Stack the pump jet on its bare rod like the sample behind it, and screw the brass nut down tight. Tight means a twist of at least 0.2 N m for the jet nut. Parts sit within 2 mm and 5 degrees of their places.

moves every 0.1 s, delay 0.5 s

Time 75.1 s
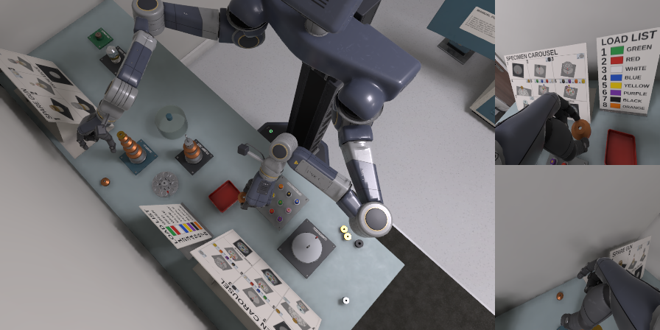C571 R388756354496594465401500511048t515504625i515589626m506543574r490541566l479539559e428720447 L495777324466594508524500597020t515478624i515431625m506455563r490458556l478459551e575738295

L467489536500512500500e462494514
L467491536500512500500e464494516
L467494536501512501500e467496518
L468497535500512501500e470499518
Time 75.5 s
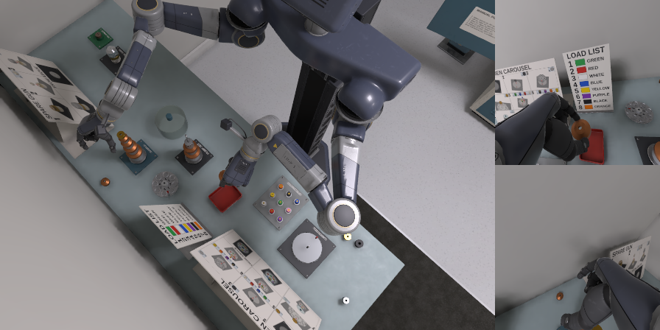C571 R388757354497594465401500511048t515504625i515589626m506543574r490541566l479539559e428720447 L480770340468594514540500592020t515478624i515431625m506455563r490458556l478459551e553733299

L470499532500511501500e472501519
L475501526500509501500e480501515
L482501519500507501500e486501511
L492500510
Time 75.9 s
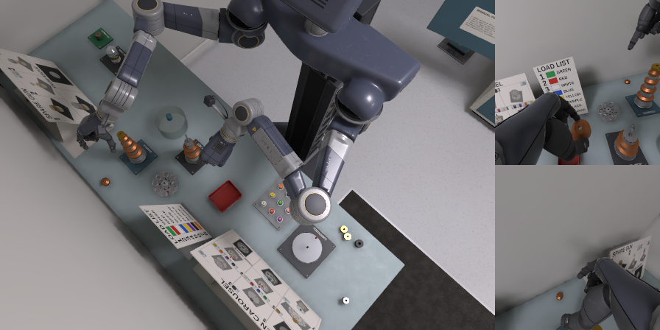C571 R388756354497594465401500511048t515504625i515589626m506543574r490541566l479539559e428720447 L464765356472594520556500583020t515478624i515431625m506455563r490458556l478459551e537730306

hold
hold
hold
hold
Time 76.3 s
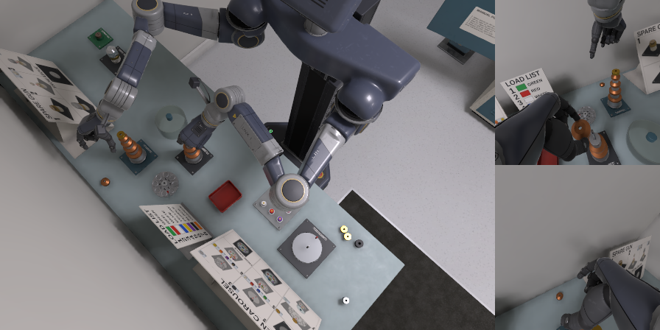C571 R388757354497594465401500511048t515504625i515589626m506543574r490541566l479539559e428720447 L452766370475594524569500573020t515478624i515431625m506455563r490458556l478459551e527730314

hold
L502500499
hold
hold
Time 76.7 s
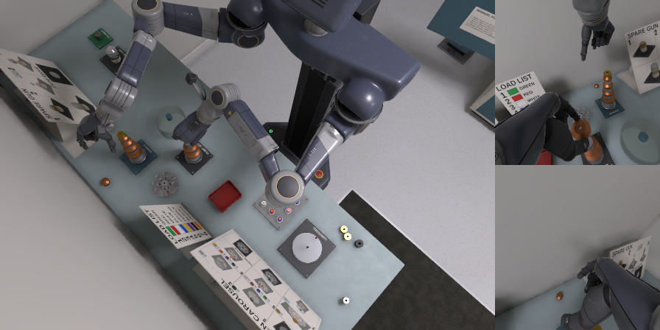C571 R388756354497594465401500511048t515504625i515589626m506543574r490541566l479539559e428720447 L450766371475594525570500572020t515478624i515431625m506455563r490458556l478459551e526730314

hold
L502506501500501500500
L502512501
L502513500
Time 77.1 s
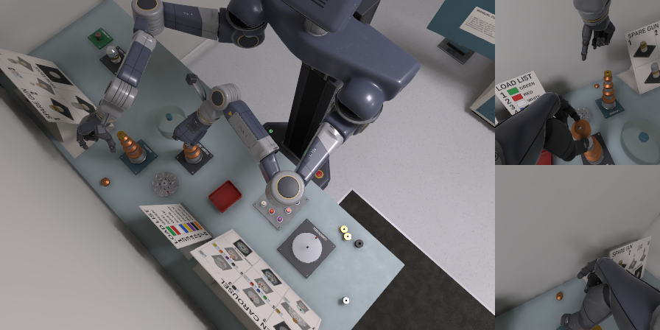C571 R388756354497594465401500511048t515504625i515589626m506543574r490541566l479539559e428720447 L450766371474594525570500572020t515478624i515431625m506455563r490458556l478459551e527730314

L502511500
L502511501
L502513501e502504498
L502519500
L502524500
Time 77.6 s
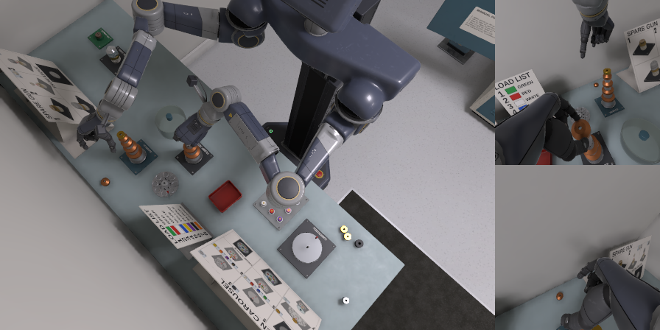C571 R388756354497594465401500511048t515504625i515589626m506543574r490541566l479539559e428720447 L450770371475594525570500571020t515478624i515431625m506455563r490458556l478459551e527733314

L502523501
L502519500
L502511500
hold
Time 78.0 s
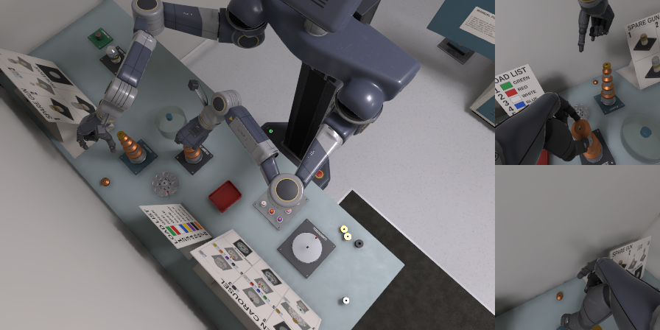C571 R388757354497594465401500511048t515504625i515589626m506543574r490541566l479539559e428720447 L450776371475594525570500571020t515478624i515431625m506455563r490458556l478459551e527736313

hold
hold
L501499500t500487497i502513497
L501498500t500496499i501504499
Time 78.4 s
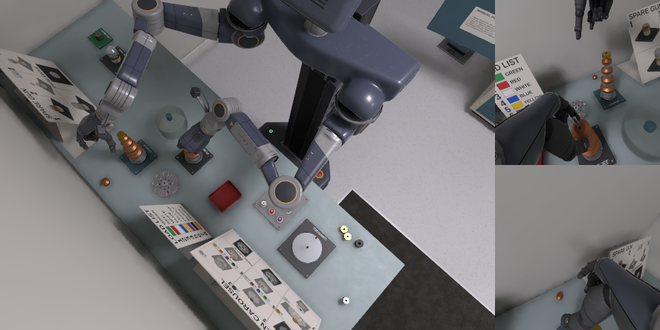C571 R388756354497594465401500511048t515504625i515589626m506543574r490541566l479539559e428720447 L451785371475594525570500571020t515478624i515431625m506455563r490458556l478459551e528741314

L502498500t500501500i500499500
L503497499t501502500i500498500
L509491493t501503500i500497500e509493491
L517486485t500504500i500496500e517491485
L525485477501498500500t500506500i500493500m500501505r500500503l500501501e525495482
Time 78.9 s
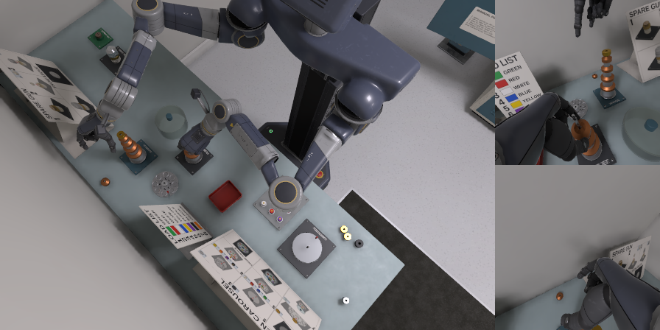C571 R388756354497594465401500511048t515504625i515589626m506543574r490541566l479539559e428720447 L451785371475594525570500571020t515478624i515431625m506455563r490458556l478459551e528741314

L532488471501495500500i500494500m500501506r500501504l501502506e532495479
L536495467500490500500m500500507r500500505e534498480
L538503465500486499500m500500506r500501504l500501503e535505483
L539508465500485499500m500500505r500500503l500500502e536507486
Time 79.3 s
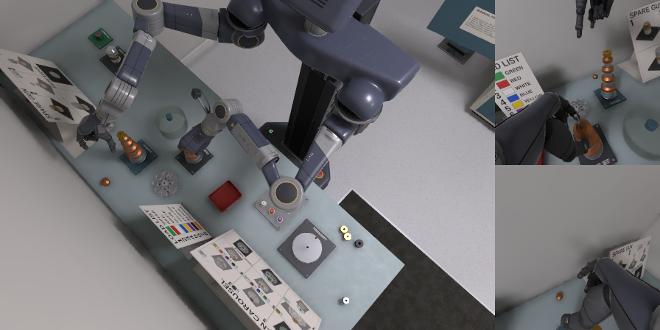C571 R388756354497594465401500511048t515504625i515589626m506543574r490541566l479539559e428720447 L453783369475594525570500571024t515481624i515428625m506455563r490458556l478459551e532739310

L539509465500485500500m500501504l500500502e538504488
L539509465500485500500r500500502e540504490
L538508465500485499500m500500501r500500502e541505492
L538509465500485499500l501500501e543506495
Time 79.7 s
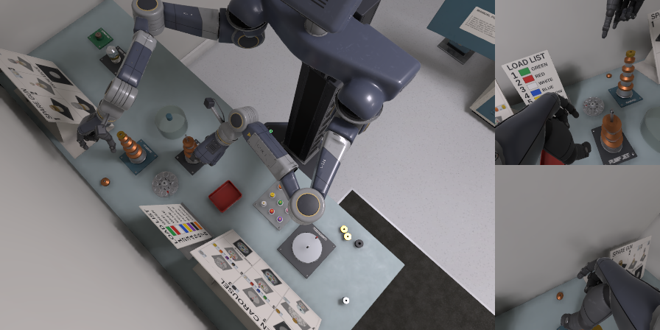C571 R388756354497594465401500511048t515504625i515589626m506543574r490541566l479539559e428720447 L467779355472593522562500579032t515486624i515421625m506456569r490458561l479461556e547739302

L538509465499485499500r500501501e545505497
L538508466499485500500r500501501e546502500
L538508466500485500500e548502504
L538508465500485499500r500501501e548502507
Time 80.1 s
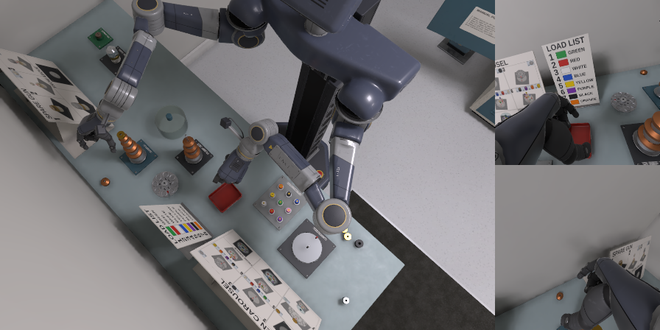C571 R388756354497594465401500511048t515504625i515589626m506543574r490541566l479539559e428720447 L484783339468593516542499591032t515486624i515421625m506457574r490458564l478461558e565741297

L538509466500485499500e545502511
L538509466500485499500e544501514
L538508466500485500500e544498517
L538508465499485500500e540498519
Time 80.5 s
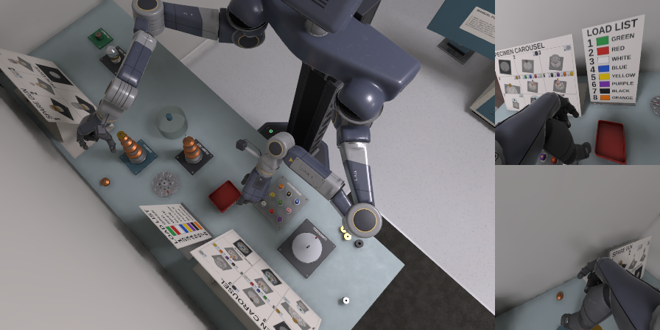C571 R388756354497594465401500511048t515504625i515589626m506543574r490541566l479539559e428720447 L500787323465593507520500598032t515486624i515421625m506456574r490459565l479461559e587742297

L537508465499485499500e535497518
L537508466500485499500e531498519
L537508465500485500500e528498520
L538508465500485500500e525499520
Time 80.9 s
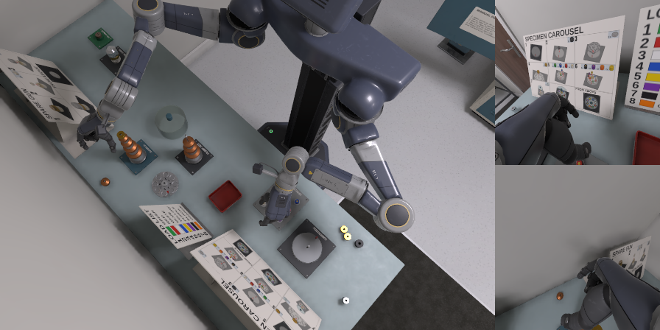C571 R388756354497594465401500511048t515504625i515589626m506543574r490541566l479539559e428720447 L515791309465594501500499600032t515486624i515421625m506456574r490460566l479461559e603743301

L538508466500485499500e519500517
L537509466499485500500e514499514
L537510466499485500500
L537510466500485499500
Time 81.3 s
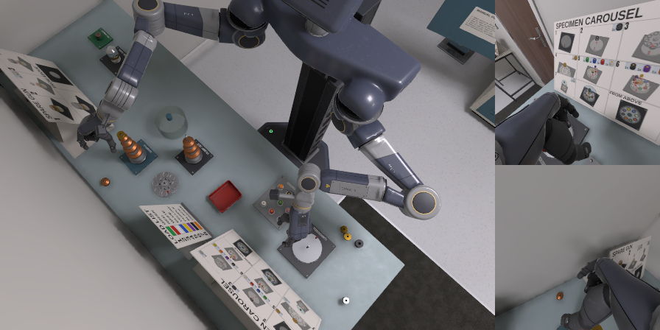C571 R388756354497594465401500511048t515504625i515589626m506543574r490541566l479539559e428720446 L534795291466594492474499596032t515486624i515421625m506456574r490460566l479461559e623742312

L536511466500485499500e505504506
L536512466499485500500e503503504
L536513467499485500500e500506502
L535514468500485500500e497508499
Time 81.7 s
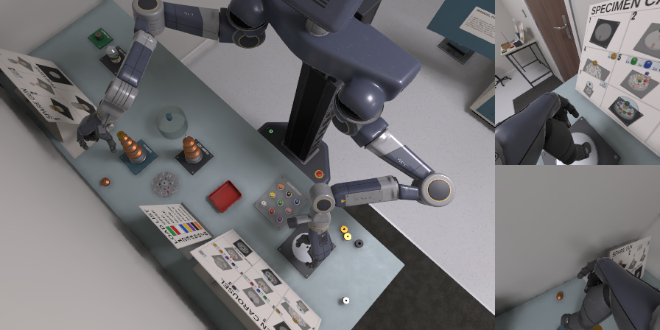C571 R388756354497594465401500511048t515504625i515589626m506543574r490541566l479539559e428720446 L551799275469594484452499588032t515486624i515421625m506456574r490460566l479461559e631742320

L534514469500485500500e494509496
L529513474500487500500e494507495
L522510480499490499500e494505495
L512504490499495499500
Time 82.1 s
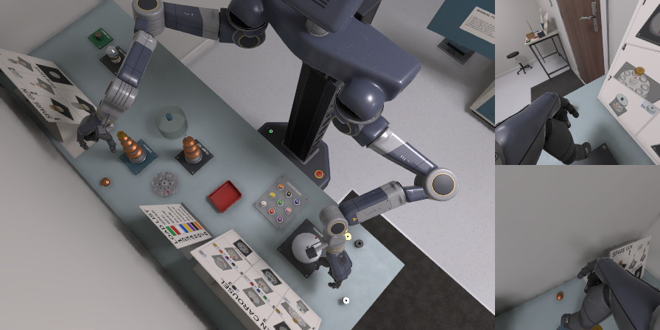C571 R388756354497594465401500511048t515504625i515589626m506543574r490541566l479539559e428720446 L567805259474594477433500575032t515486624i515421625m506456574r490460566l479461559e633744322

L503500498
hold
hold
hold
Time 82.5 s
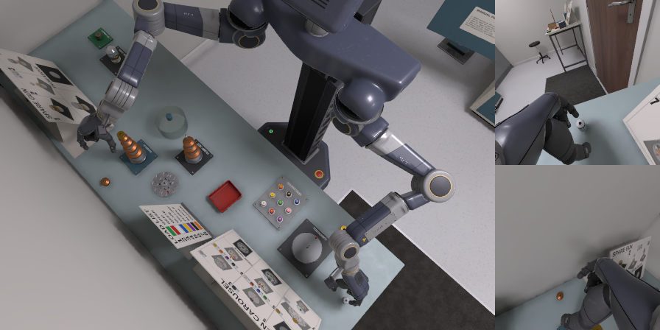C571 R388756354496594465401500511048t515504625i515589626m506543574r490541566l479539559e428720446 L581811245479594473419499559032t515486624i515421625m506456574r490460566l479461559e631747321

hold
L500499502
L499499502
L499499502500499500500
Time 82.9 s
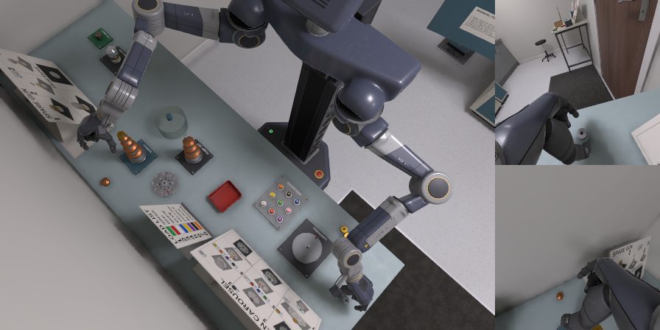C571 R388756354496594465401500511048t515504625i515589626m506543574r490541566l479539559e428720447 L583812243481594472418500557032t515486624i515421625m506456574r490460566l479461559e631747321

hold
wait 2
L502507502t500495500i500505500
L503514502499501501500
L503513501t500495500
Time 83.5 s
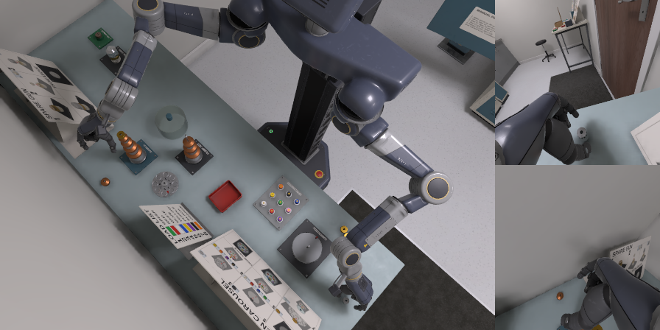C571 R388756354496594465401500511048t515504625i515589626m506543574r490541566l479539559e428720446 L582812244481594472417500556032t515486624i515421625m506456574r490460566l479461559e630747321

L502510501t500496500i500504500
L501506502t500496500i500504500
L500502501i500504500
L500500501t500496500i500504500
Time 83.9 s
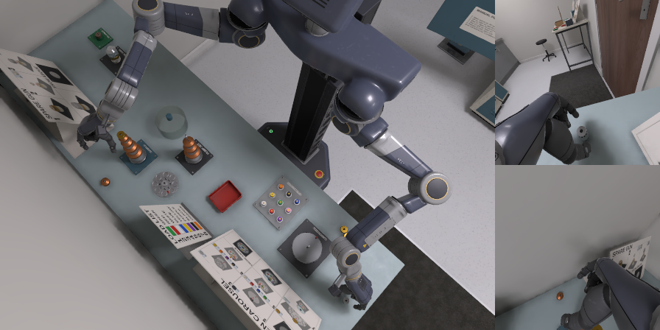C571 R388756354496594465401500511048t515504625i515589626m506543574r490541566l479539559e428720447 L583815244480594472418500557028t515483624i515424625m506456574r490460566l479461559e630749322

L500500501i500504500
Lt500496500i500504500
L500500501t500496500i500504500
L500501501i500504500
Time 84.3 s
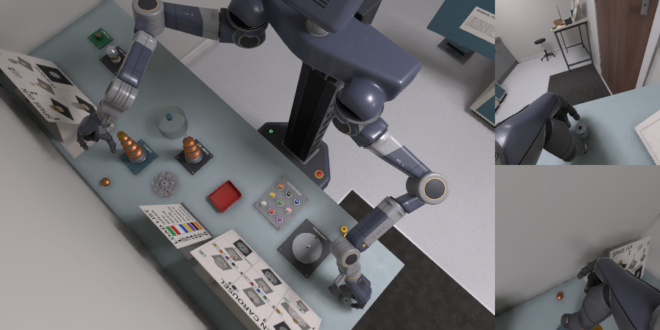C571 R388756354496594465401500511048t515504625i515589626m506543574r490541566l479539559e428720446 L583819244480594471418500557021t515479624i515429625m506456574r490460566l479461559e630751322

Lt500496500i500504500
L501500501t500496500i500504500
L501500501t499496500i500504500
Lt499496500i500505500
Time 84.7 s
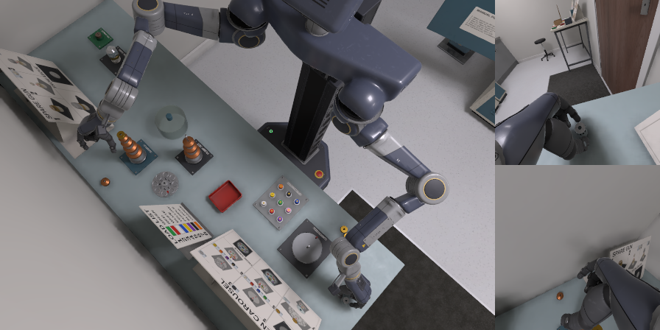C571 R388756354496594465401500511048t515504625i515589626m506543574r490541566l479539559e428720446 L583819244480594471418500557016t515475624i515432625m506456574r490460566l479461559e630751322

Lt500499500i500501500
Lt501491497i501509497m500500499r500500499l500500499
L500500501t502483494i503517493m500500497r500500497l500500497
Lt502478492i504521491e498497496
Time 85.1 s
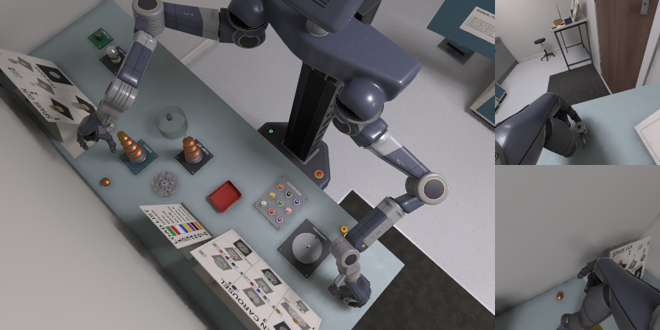C571 R388756354496594465401500511048t515504625i515589626m506543574r490541566l479539559e428720446 L583819244480594471418500557009t516471624i515437625m506456574r490460566l479461559e630752322

Lm500500497r500500497
Lt502478492i503520492m500500497r500500497l501499498
Lm500500497l501499498
Lm500500497r500500497l501499498
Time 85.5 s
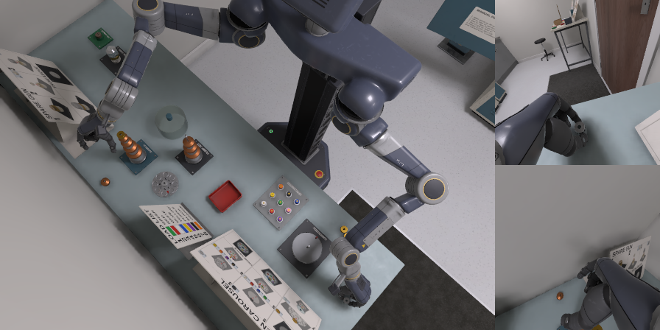C571 R388756354496594465401500511048t515504625i515589626m506543574r490541566l479539559e428720446 L583820244480594471418500557007t515470624i515439625m506456573r490460565l479461558e630752322

Lm500500497r500500497l500500498
hold
Lm500500497r499499497l500500498
hold
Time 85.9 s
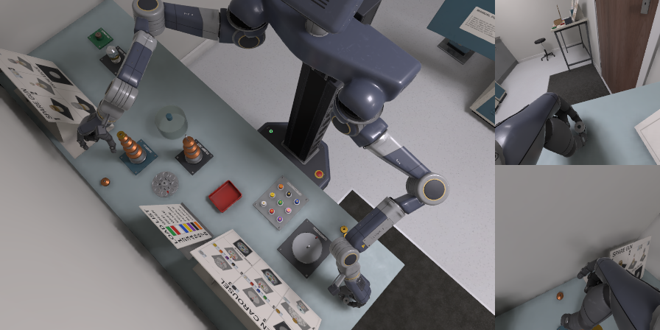C571 R388756354496594465401500511048t515504625i515589626m506543574r490541566l479539559e428720446 L583820244480594471418500557006t515469624i516440625m507456569r491460561l479460555e630751322

L500493502m500500497l500499498
L499482503
L491475510500503500500
L480475520500509500500t503479493m500499499r500498499l500499499e505486501
L471478529500513500500e504487501
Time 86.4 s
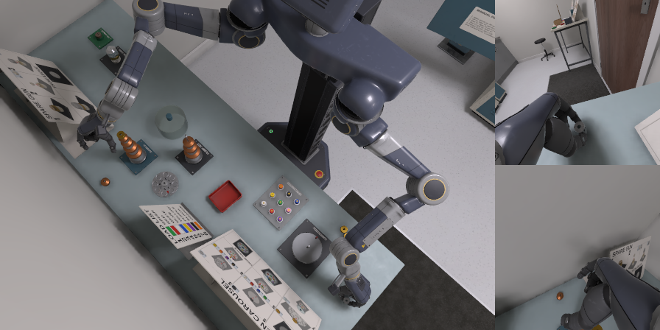C571 R388756354496594465401500511048t515504625i515589626m506543574r490541566l479539559e428720446 L583820244480594471418500557006t515469624i516439625m507456566r490460558l479460553e630751322

L467482533500514500500e502491500
L465484534500515500500e500493498
L465484535500515500500e498494496
L465483535500515500500e496494494
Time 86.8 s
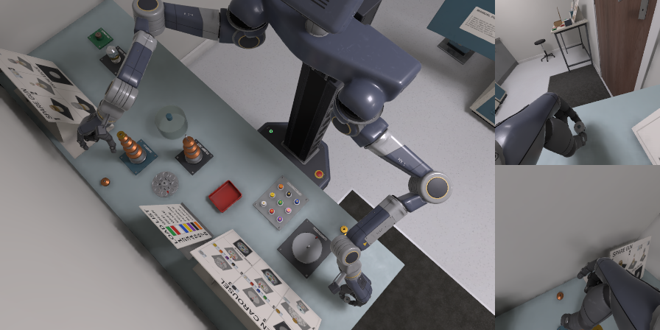C571 R388756354496594466401500511048t515504625i515589626m506543574r490541566l479539559e428720446 L580812247479594472420500560006t515469624i515439625m507456563r490459557l479459551e632746322

L465483534500515500500e493494491
L464484534501516500500e491493488
L465484535501515500500e489494486
L465483534500515500500e485496484
